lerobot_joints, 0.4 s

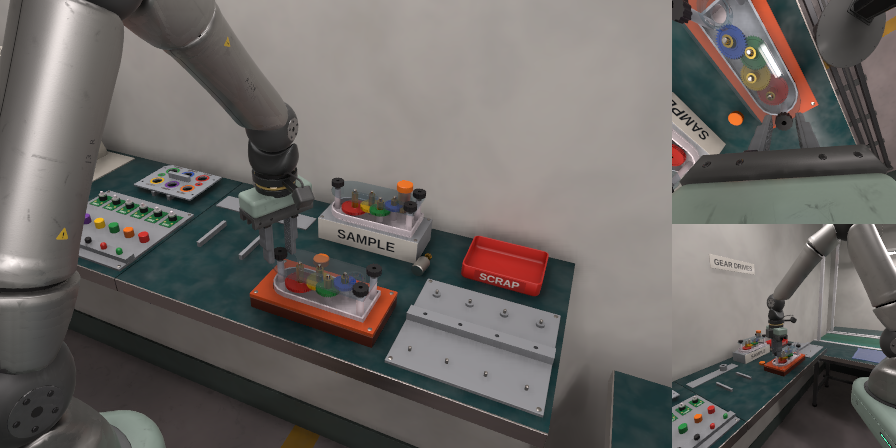R joints 45 22 9 116 -5 43 117, 393 -274 85, 0 0 -100, -49 87 0, 32. Torso joints 517. Base. Camera -342 -247 601, 83 -14 -54, -16 -99 0
{"j1.pos": 45.1, "j2.pos": 22.1, "j3.pos": 8.6, "j4.pos": 115.8, "j5.pos": -4.8, "j6.pos": 42.5, "j7.pos": 117.1, "grip.pos": 29, "t1.pos": 516.6, "forward.pos": 0.0, "left.pos": 0.0, "turn_left.pos": 0.0}

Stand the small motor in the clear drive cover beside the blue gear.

{"j1.pos": 46.1, "j2.pos": 20.0, "j3.pos": 6.9, "j4.pos": 114.0, "j5.pos": -2.6, "j6.pos": 43.2, "j7.pos": 118.8, "grip.pos": 29, "t1.pos": 516.5, "forward.pos": 0.1, "left.pos": 0.1, "turn_left.pos": 0.0}
